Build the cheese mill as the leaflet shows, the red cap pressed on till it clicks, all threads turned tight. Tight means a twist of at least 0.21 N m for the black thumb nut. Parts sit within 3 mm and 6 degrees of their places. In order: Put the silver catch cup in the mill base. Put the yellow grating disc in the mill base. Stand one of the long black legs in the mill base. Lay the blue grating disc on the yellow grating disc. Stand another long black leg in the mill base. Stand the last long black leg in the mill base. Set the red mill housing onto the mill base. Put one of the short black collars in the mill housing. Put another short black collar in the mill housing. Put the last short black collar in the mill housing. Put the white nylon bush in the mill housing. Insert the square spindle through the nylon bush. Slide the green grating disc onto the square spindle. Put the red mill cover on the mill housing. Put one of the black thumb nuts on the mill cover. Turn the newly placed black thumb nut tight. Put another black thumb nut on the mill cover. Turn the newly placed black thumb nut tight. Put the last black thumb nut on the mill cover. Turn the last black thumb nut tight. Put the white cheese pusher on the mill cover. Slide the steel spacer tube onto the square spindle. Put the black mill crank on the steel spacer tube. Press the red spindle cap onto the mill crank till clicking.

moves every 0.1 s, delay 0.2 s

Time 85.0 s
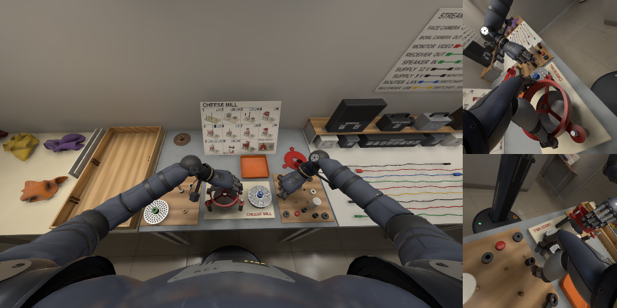C554 R566675321500600501414500449028t515525624i524568625m506568625r490540566l478539560e611603268 L494662317502600499400502498096t516524617i521385619m504388624r488392622l472396602e407613271 E500554

hold
hold
R500510500 Lt499495502i500508503m500507501r501503501
R500519500t500503500i500496500m500496500 Lt501500500i500500501m500501500r500501500
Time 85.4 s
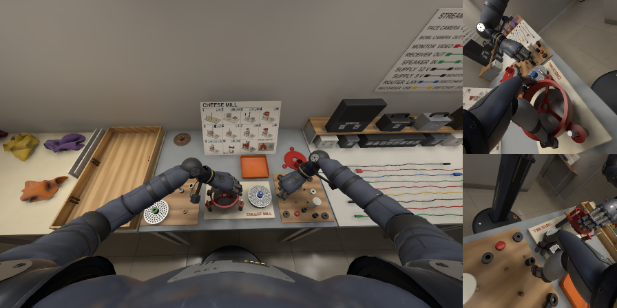C554 R566675321500600501414500449028t515525624i524568625m506568625r490540566l478539560e611603268 L494664317502600499400502498096t516524617i521385619m504388624r488392622l472396602e408613271 E500554

R500520500t500504500 L500500500t499502499i500499499m500498499r500498499l500498499
R500515501i500495500m500495500 Lt500503498i500498498m500498498r500497498l500496498
R500508500t500503500i500495500m500495500 Lt499504497i500497497m500497497r500496498
Rt500503500i500495500m500495500 Lt499506495i500493494m500494494r500489493l500490493
